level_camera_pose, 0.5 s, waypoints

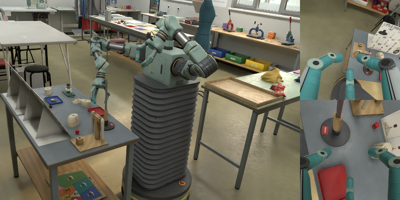R -282 749 1727, -3 85 -52, -100 -1 4, 84, tips 0 -51 147, 43 25 147, -44 25 147. L -12 382 1400, -55 76 -34, -84 -49 24, 32, tips 0 24 146, 21 -12 146, -21 -12 146. Base. Camera 882, 3 38 92, 100 -8 0
R430687682497585448400499504084t500500500i500500500m500500500 L497596600445576466416451524032t500500500i500500500m500500500 B500500500

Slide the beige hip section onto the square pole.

R403695672480582447407500536085 L497596600445577466416451524032t500501500i500501500m501500500
